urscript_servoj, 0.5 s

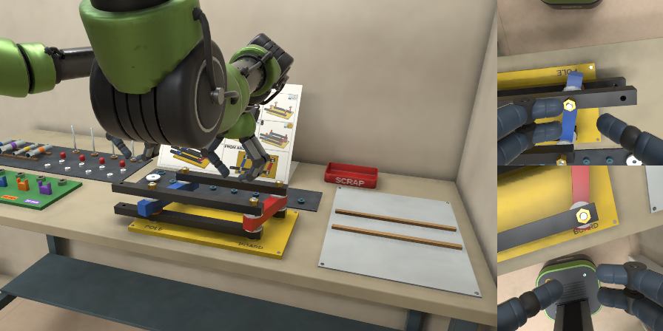R joints -5 13 80 36 -87 100, 552 -123 168, -1 -7 -100, -8 -99 7, 27, tips 0 -23 129, 12 22 130, -12 22 130. L joints -19 17 74 -36 -99 -80, 552 117 167, 0 -7 -100, 9 99 -7, 28, tips 0 23 130, 12 -22 131, -12 -22 131. Torso joints 833. Base. Camera -116 -438 496, 85 37 -38, 40 -92 2
servoj([-0.0945, 0.2294, 1.4012, 0.6197, -1.5132, 1.7487]) # right
rq_move(200) # right
set_thumb([0.000, -0.023, 0.129]) # right
set_index([0.012, 0.022, 0.130]) # right
set_middle([-0.012, 0.022, 0.130]) # right
servoj([-0.3286, 0.2983, 1.2996, -0.6204, -1.7286, -1.3891]) # left
rq_move(198) # left
set_thumb([0.000, 0.023, 0.130]) # left
set_index([0.012, -0.022, 0.131]) # left
set_middle([-0.012, -0.022, 0.131]) # left
set_torso([0.833])
set_base([0.000, 0.000, 0.0000])

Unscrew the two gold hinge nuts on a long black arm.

servoj([-0.0990, 0.2272, 1.4065, 0.6173, -1.5125, 1.7535]) # right
set_index([0.012, 0.021, 0.130]) # right
set_middle([-0.012, 0.021, 0.130]) # right
servoj([-0.3255, 0.2925, 1.3090, -0.6197, -1.7285, -1.3929]) # left
rq_move(199) # left
set_index([0.012, -0.023, 0.130]) # left
set_middle([-0.012, -0.023, 0.130]) # left
set_base([0.039, -0.082, 0.1061])
